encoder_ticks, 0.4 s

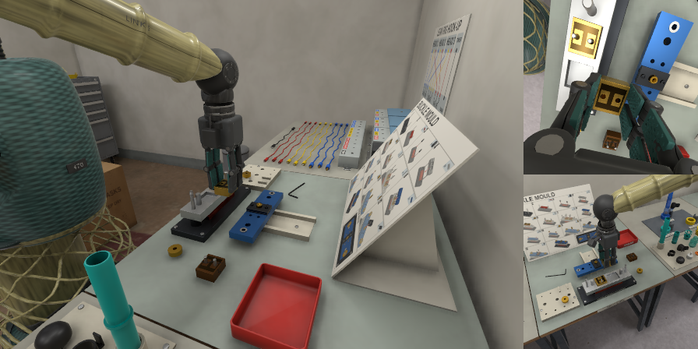R joints 129 27 57 109 -59 -69 -17, 668 -25 114, -1 1 -100, 99 -13 -1, 38. Torso joints 417. Camera 896 -526 372, -25 88 -41, 97 26 -2
3514,2352,2696,3284,1374,1263,1855,38,417

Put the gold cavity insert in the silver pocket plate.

3531,2356,2690,3346,1364,1294,1903,0,417
